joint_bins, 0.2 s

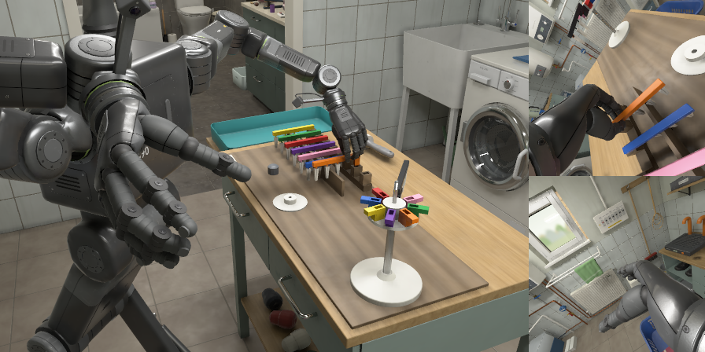R joints 5 124 17 137 -125 80 -11, 420 -375 508, 91 4 -42, 8 -99 8, 96, tips 15 -12 123, 21 106 124, 4 106 125, -13 107 122, -28 104 102. L joints 82 106 -108 93 133 -43 -92, 287 569 97, 16 14 -98, -67 74 0, 8, tips 16 -33 124, 21 -56 126, 4 -55 126, -13 -54 122, -28 -52 109. Torso joints 377. Base. Camera 617 -690 724, -38 80 -47, 91 41 -3

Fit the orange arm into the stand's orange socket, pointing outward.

128 128 128 128 128 128 128 255 128 128 128 128 128 128 128 128 128 128 128 128 128 128 128 126 135 149 135 117 113 144 0 128 128 128 128 128 128 128 127 128 128 128 128 128 128 128 128 128 128 128
